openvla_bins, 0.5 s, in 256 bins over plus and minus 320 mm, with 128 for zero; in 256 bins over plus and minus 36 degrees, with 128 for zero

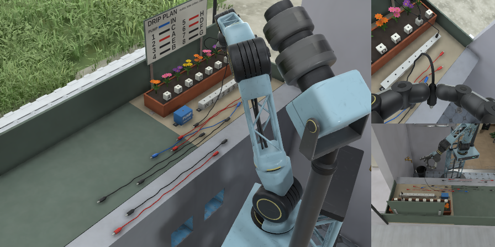R 225 -346 1894, 22 21 95, 97 -9 -21, 6, tips 0 -16 157, 30 107 171, 0 13 160, -30 94 176. Camera 2276, 0 -76 -65

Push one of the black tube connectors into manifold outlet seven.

138 126 166 167 110 125 0 128 128 128 128 128 128 128 128 128 128 128 128
